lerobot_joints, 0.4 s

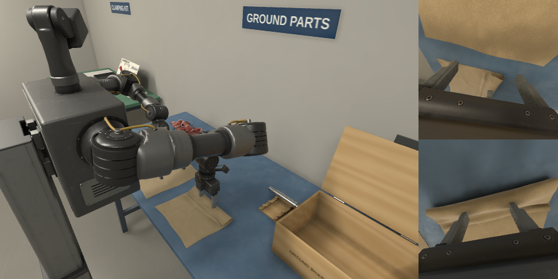R joints 81 10 -115 100 -65 -13 -1, 435 -88 42, 0 0 -100, -1 -100 0, 79. L joints 79 37 -114 119 -41 -15 70, 398 132 79, 0 -43 -90, 100 -1 0, 110. Torso joints 865. Base. Camera -59 -743 803, 53 69 -49, 78 -62 -1
{"right_j1.pos": 81.0, "right_j2.pos": 9.9, "right_j3.pos": -115.2, "right_j4.pos": 99.5, "right_j5.pos": -64.9, "right_j6.pos": -12.7, "right_j7.pos": -0.6, "right_grip.pos": 72, "left_j1.pos": 79.3, "left_j2.pos": 37.5, "left_j3.pos": -113.9, "left_j4.pos": 118.8, "left_j5.pos": -41.1, "left_j6.pos": -14.8, "left_j7.pos": 69.8, "left_grip.pos": 100, "t1.pos": 865.0, "forward.pos": 0.0, "left.pos": 0.0, "turn_left.pos": 0.0}

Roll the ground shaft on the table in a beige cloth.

{"right_j1.pos": 81.2, "right_j2.pos": 9.7, "right_j3.pos": -115.1, "right_j4.pos": 95.7, "right_j5.pos": -64.4, "right_j6.pos": -10.9, "right_j7.pos": -3.8, "right_grip.pos": 72, "left_j1.pos": 79.3, "left_j2.pos": 37.5, "left_j3.pos": -113.9, "left_j4.pos": 118.8, "left_j5.pos": -41.1, "left_j6.pos": -14.8, "left_j7.pos": 69.8, "left_grip.pos": 100, "t1.pos": 864.9, "forward.pos": 0.0, "left.pos": 0.0, "turn_left.pos": 0.0}
